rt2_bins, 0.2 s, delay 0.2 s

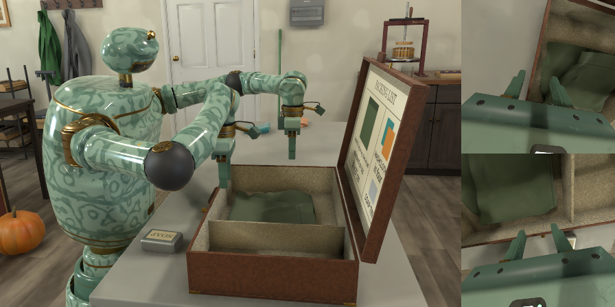R 428 -145 157, 0 0 -100, 0 -100 0, 50. L 604 105 152, 0 1 -100, -2 -100 -1, 50. Base. Camera 587 -1099 546, -14 94 -31, 99 14 -4

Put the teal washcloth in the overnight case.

0 128 128 128 128 128 128 140 128 128 128 128 128 128 139 128 158 128
